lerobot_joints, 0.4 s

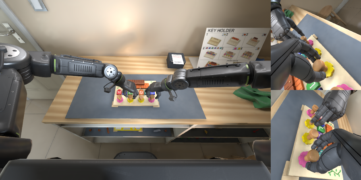R joints 99 47 -125 116 81 -25 2, 443 -99 68, 0 -1 -100, 38 93 -1, 30, tips 13 18 105, 20 60 106, 6 61 105, -8 35 47, -18 35 43. L joints 96 32 -120 101 121 -34 -51, 445 30 68, 0 1 -100, 13 99 1, 29, tips 13 -18 105, 20 -60 105, 6 -60 105, -8 -34 50, -19 -34 45. Torso joints 728. Base. Head 0 54. Camera 127 0 569, 59 0 -81, 0 -100 0
{"right_j1.pos": 99.3, "right_j2.pos": 47.1, "right_j3.pos": -125.4, "right_j4.pos": 116.0, "right_j5.pos": 81.3, "right_j6.pos": -25.0, "right_j7.pos": 1.9, "right_grip.pos": 38, "right_thumb_x.pos": 12.6, "right_thumb_y.pos": 17.7, "right_thumb_z.pos": 104.8, "right_index_x.pos": 20.1, "right_index_y.pos": 60.4, "right_index_z.pos": 105.6, "right_middle_x.pos": 5.7, "right_middle_y.pos": 61.2, "right_middle_z.pos": 104.8, "right_ring_x.pos": -8.3, "right_ring_y.pos": 34.5, "right_ring_z.pos": 47.2, "right_little_x.pos": -18.2, "right_little_y.pos": 34.8, "right_little_z.pos": 43.1, "left_j1.pos": 95.9, "left_j2.pos": 32.0, "left_j3.pos": -120.3, "left_j4.pos": 101.3, "left_j5.pos": 121.3, "left_j6.pos": -33.8, "left_j7.pos": -51.5, "left_grip.pos": 36, "left_thumb_x.pos": 12.6, "left_thumb_y.pos": -18.2, "left_thumb_z.pos": 104.8, "left_index_x.pos": 20.3, "left_index_y.pos": -59.8, "left_index_z.pos": 105.3, "left_middle_x.pos": 5.7, "left_middle_y.pos": -59.9, "left_middle_z.pos": 105.1, "left_ring_x.pos": -8.3, "left_ring_y.pos": -34.0, "left_ring_z.pos": 49.6, "left_little_x.pos": -18.5, "left_little_y.pos": -34.4, "left_little_z.pos": 44.9, "t1.pos": 728.3, "forward.pos": 0.0, "left.pos": 0.0, "turn_left.pos": 0.0, "pan.pos": 0.1, "tilt.pos": 53.9}

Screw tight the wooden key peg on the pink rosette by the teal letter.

{"right_j1.pos": 92.6, "right_j2.pos": 46.4, "right_j3.pos": -116.0, "right_j4.pos": 107.0, "right_j5.pos": 113.2, "right_j6.pos": -36.5, "right_j7.pos": -47.7, "right_grip.pos": 36, "right_thumb_x.pos": 12.6, "right_thumb_y.pos": 18.1, "right_thumb_z.pos": 104.8, "right_index_x.pos": 20.1, "right_index_y.pos": 60.4, "right_index_z.pos": 105.6, "right_middle_x.pos": 5.7, "right_middle_y.pos": 61.1, "right_middle_z.pos": 105.5, "right_ring_x.pos": -8.2, "right_ring_y.pos": 34.0, "right_ring_z.pos": 52.8, "right_little_x.pos": -18.2, "right_little_y.pos": 33.3, "right_little_z.pos": 47.2, "left_j1.pos": 110.7, "left_j2.pos": 24.8, "left_j3.pos": -140.5, "left_j4.pos": 111.6, "left_j5.pos": 81.9, "left_j6.pos": -9.2, "left_j7.pos": 15.4, "left_grip.pos": 36, "left_thumb_x.pos": 12.8, "left_thumb_y.pos": -18.2, "left_thumb_z.pos": 104.8, "left_index_x.pos": 20.3, "left_index_y.pos": -59.7, "left_index_z.pos": 105.3, "left_middle_x.pos": 5.7, "left_middle_y.pos": -59.8, "left_middle_z.pos": 105.0, "left_ring_x.pos": -8.4, "left_ring_y.pos": -33.8, "left_ring_z.pos": 53.2, "left_little_x.pos": -18.0, "left_little_y.pos": -33.4, "left_little_z.pos": 47.5, "t1.pos": 728.6, "forward.pos": 0.1, "left.pos": 0.0, "turn_left.pos": 0.0, "pan.pos": 0.1, "tilt.pos": 53.9}
